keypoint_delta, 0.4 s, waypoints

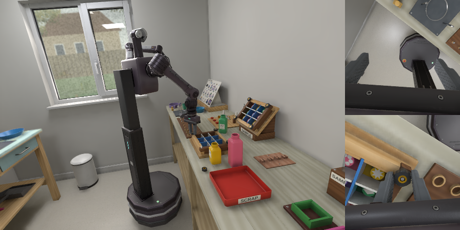R 93 480 1106, -1 100 0, -66 0 75, 28. L -113 146 1876, 0 100 0, 62 0 -78, 110. Base. Camera 552, -3 30 95, 99 10 0

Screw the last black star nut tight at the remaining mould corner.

R501500500507501490492500511 L500500500500500500500500500 B500500500
